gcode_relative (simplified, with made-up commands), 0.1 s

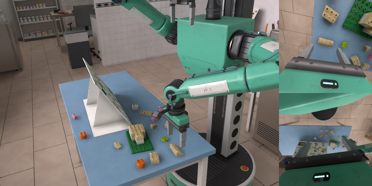R 259 -3 467, 0 0 -100, 0 100 0, 110. L 500 229 68, -1 0 -100, -17 -99 0, 80. Base. Camera 1025 808 645, -48 -76 -43, -83 56 -6

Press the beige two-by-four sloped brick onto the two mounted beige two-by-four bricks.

T1 G91 G1 X0.4 Y-0.2 Z-0.1
T2 G91 G1 X-0.2 Y-0.1 Z-2.5 A0.0 B0.0 C-1.3 S80.5
